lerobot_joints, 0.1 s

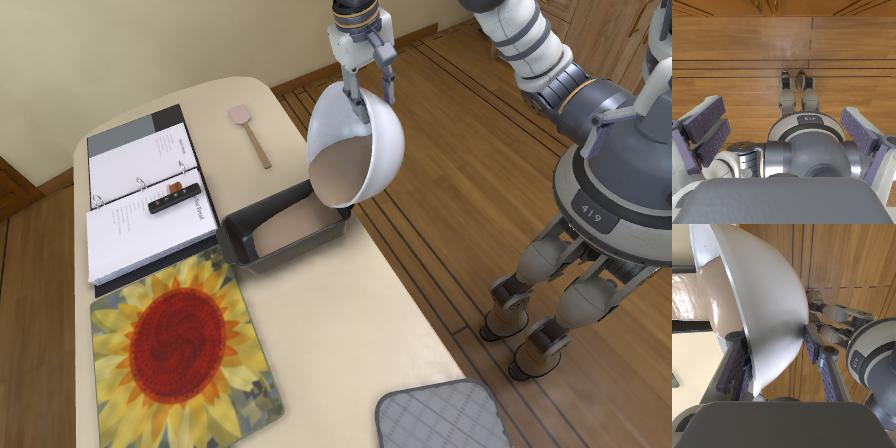R joints 162 16 27 46 -28 -115 98, 406 -271 253, -13 -1 -99, -99 1 13, 45. L joints 170 22 74 80 -30 -111 62, 265 96 291, 0 0 -100, 0 -100 0, 120. Torso joints 422. Camera 660 226 656, -16 -58 -80, -89 43 -13
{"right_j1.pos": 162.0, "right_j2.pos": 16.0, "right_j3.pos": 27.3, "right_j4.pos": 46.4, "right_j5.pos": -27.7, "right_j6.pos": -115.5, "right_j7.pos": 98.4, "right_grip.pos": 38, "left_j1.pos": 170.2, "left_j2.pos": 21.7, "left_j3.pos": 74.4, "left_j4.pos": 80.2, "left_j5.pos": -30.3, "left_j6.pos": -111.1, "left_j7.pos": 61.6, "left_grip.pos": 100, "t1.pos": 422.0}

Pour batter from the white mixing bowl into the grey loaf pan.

{"right_j1.pos": 162.5, "right_j2.pos": 16.0, "right_j3.pos": 27.4, "right_j4.pos": 46.5, "right_j5.pos": -27.8, "right_j6.pos": -115.1, "right_j7.pos": 98.5, "right_grip.pos": 37, "left_j1.pos": 170.2, "left_j2.pos": 21.8, "left_j3.pos": 74.4, "left_j4.pos": 80.5, "left_j5.pos": -30.3, "left_j6.pos": -111.0, "left_j7.pos": 61.7, "left_grip.pos": 100, "t1.pos": 422.5}
